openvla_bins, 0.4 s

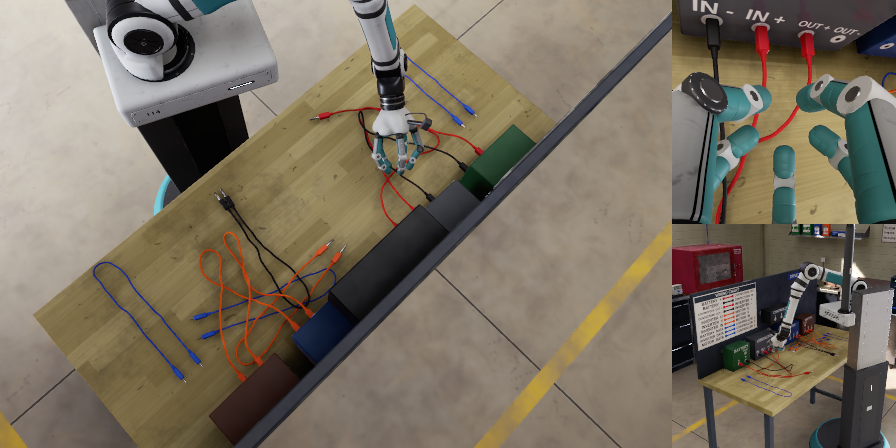R 156 -148 1340, 12 89 44, -98 4 19, 40, tips 0 -28 147, 27 -8 147, 16 23 146, -16 23 147, -27 -9 147. Base. Camera 1351, 4 -31 -95

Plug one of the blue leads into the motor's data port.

73 169 109 130 140 167 65 128 128 128 128 128 128 128 128 128 128 128 128 128 128 128 128 128 128
